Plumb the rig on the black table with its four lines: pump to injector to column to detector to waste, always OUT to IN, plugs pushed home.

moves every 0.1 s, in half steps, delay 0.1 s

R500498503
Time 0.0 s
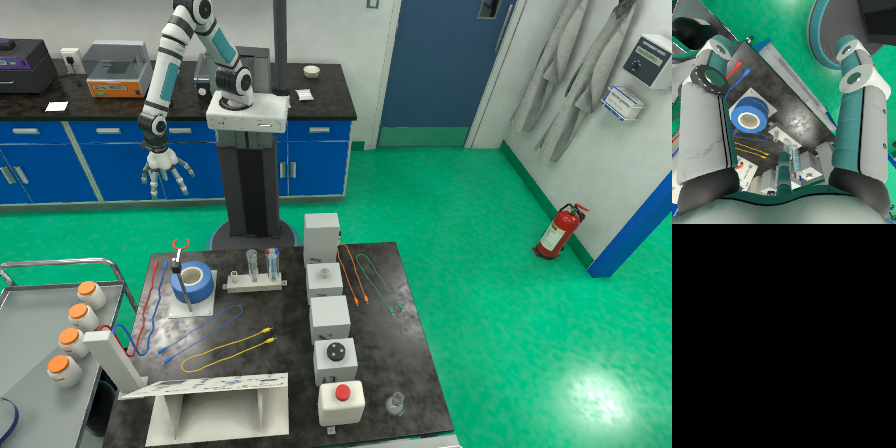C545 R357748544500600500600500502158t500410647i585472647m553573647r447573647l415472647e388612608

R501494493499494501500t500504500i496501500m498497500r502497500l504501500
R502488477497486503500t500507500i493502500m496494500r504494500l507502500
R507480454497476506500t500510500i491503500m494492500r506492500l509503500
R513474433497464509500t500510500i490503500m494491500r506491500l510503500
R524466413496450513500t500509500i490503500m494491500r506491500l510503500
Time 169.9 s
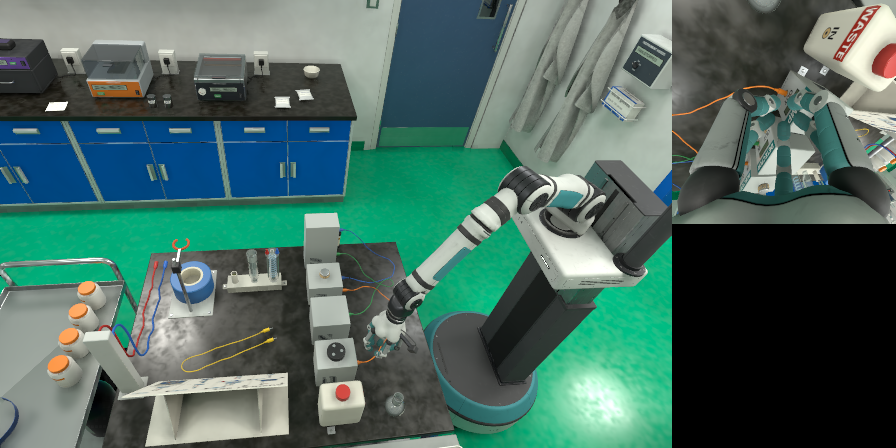C545 R551783400480597487403483519025t500480647i519493647m512517646r488516647l481494647e631655445

R508444453517426494500
R510442454515426495500
R510440454515426495500
R513438457515424495500
R515436457513424495500
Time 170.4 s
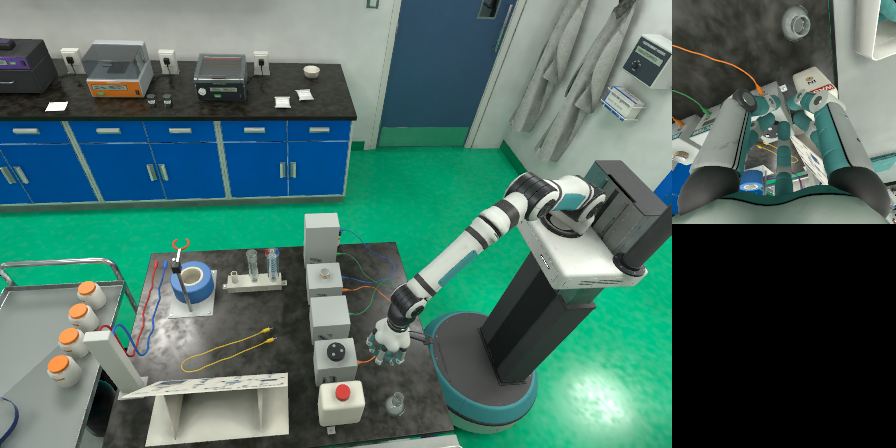C545 R553768387492599493414490450025t500480647i519493647m512517646r488516647l481494647e633656440

R516438463511430494500
R515444470508442494500
R512458478505456494500
R509470487503470497500
R505484494501482499500
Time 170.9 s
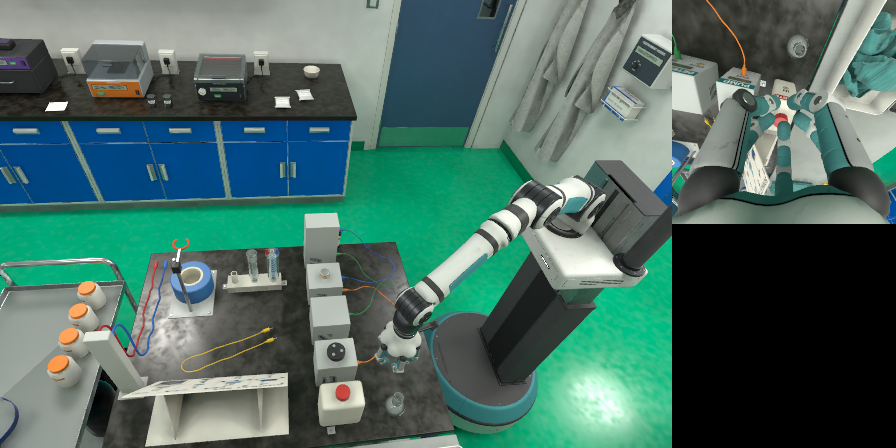C545 R556754378499600499452499412025t500480647i519493647m512517646r488516647l481494647e635658436

hold
R501496501
R503496503
hold
R503498503 B500499500
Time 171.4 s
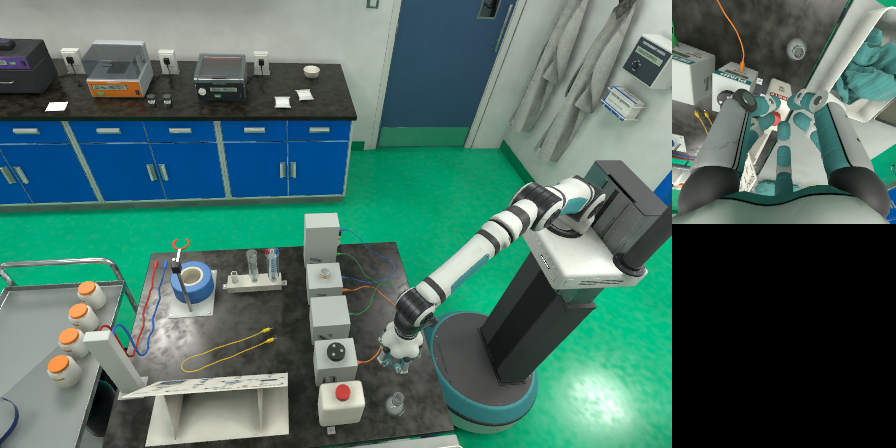C545 R556753378500600500457500410025t500480647i519493647m512517646r488516647l481494647e635658436

B500495501
B501488502
B501481504
R502496507500500500500 B501475506
B502469507
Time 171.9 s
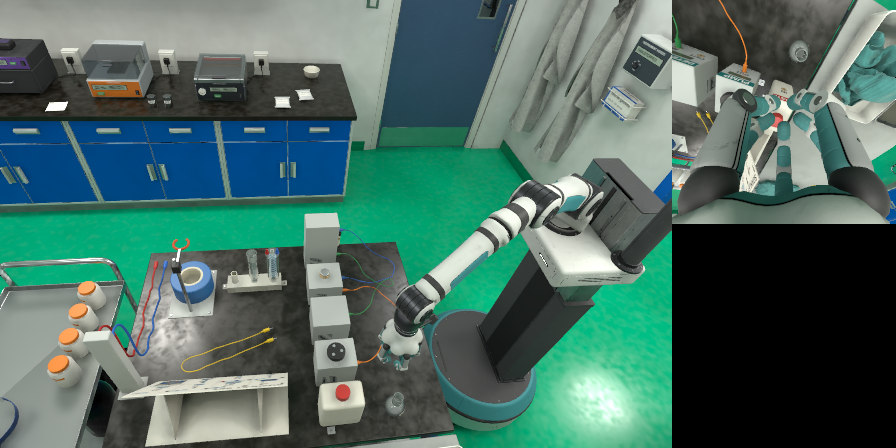C545 R556753382500600500458500409025t500480647i519493647m512517646r488516647l481494647e634658443

B502463508
B502458510
B503453511
B503448512
B503443512
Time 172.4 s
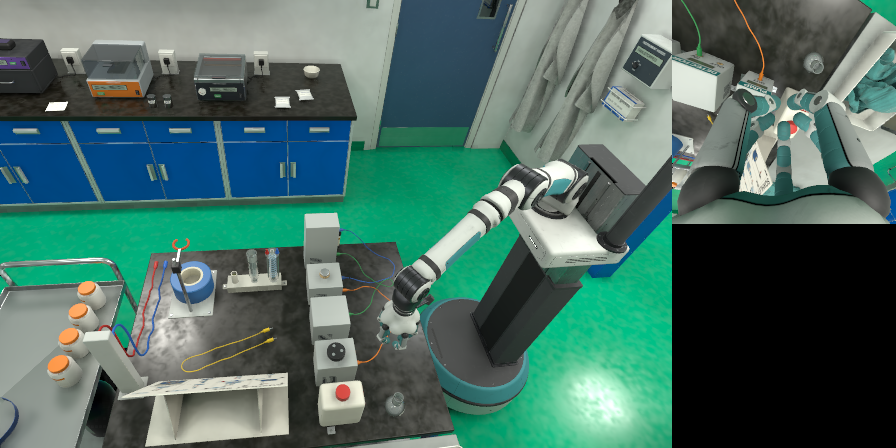C545 R557753398500600500461500408025t500480647i519493647m512517646r488516647l481494647e632659463

B504439513
B504436514
B504433515
B505431516
B505429517
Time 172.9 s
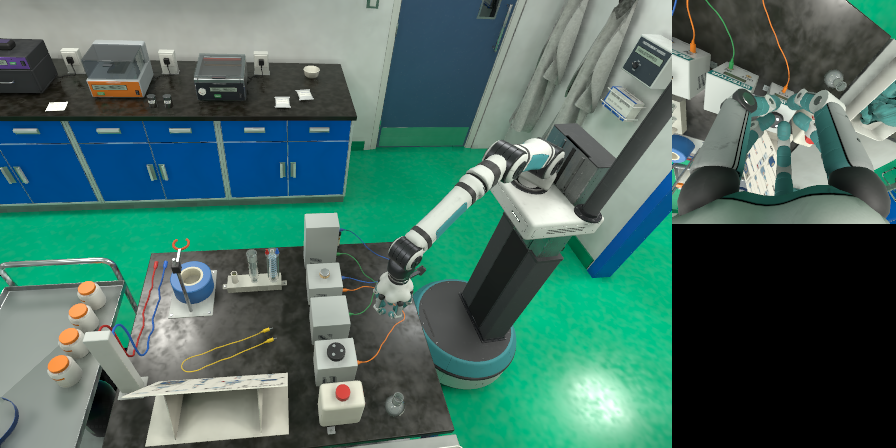C545 R556753424500600500466500406025t500480647i519493647m512517646r488516647l481494647e628659493

B505427516
B504426516
B504426517
B505427517
B505428516
